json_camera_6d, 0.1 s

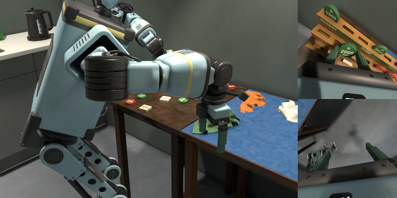R 185 115 893, 4 91 42, 27 39 -88, 110. L 122 -189 1683, 46 39 80, 87 -2 -49, 53. Base. Camera 1442, -4 -91 -42
{"right": {"position": [0.185, 0.115, 0.893], "rotation": [0.963, -0.146, 0.227, 0.267, 0.393, -0.880], "gripper": 0.110}, "left": {"position": [0.122, -0.189, 1.683], "rotation": [0.174, -0.921, 0.348, 0.873, -0.020, -0.488], "gripper": 0.053}, "base": [0.000, 0.000, 0.000]}

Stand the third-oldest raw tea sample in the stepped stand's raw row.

{"right": {"position": [0.185, 0.115, 0.893], "rotation": [0.963, -0.146, 0.227, 0.268, 0.393, -0.880], "gripper": 0.110}, "left": {"position": [0.148, -0.207, 1.682], "rotation": [0.199, -0.974, 0.109, 0.804, 0.098, -0.587], "gripper": 0.042}, "base": [0.000, 0.000, 0.000]}
